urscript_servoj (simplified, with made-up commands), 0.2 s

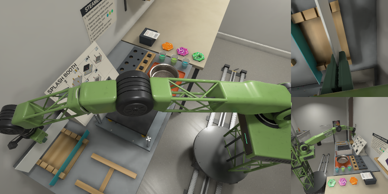R joints -13 73 36 0 71 121, 1154 261 124, 0 0 -100, 95 -30 0, 2. Torso joints 728. Base. Camera 646 458 938, 5 -53 -84, -99 -12 2
servoj([-0.2343, 1.2684, 0.6282, 0.0018, 1.2397, 2.1137])
rq_move(250)
set_torso([0.728])
set_base([0.000, 0.000, 0.0000])

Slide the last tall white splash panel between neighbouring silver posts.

servoj([-0.2350, 1.2118, 0.6388, -0.0026, 1.2854, 2.0895])
rq_move(255)
set_base([0.000, 0.000, 0.0002])
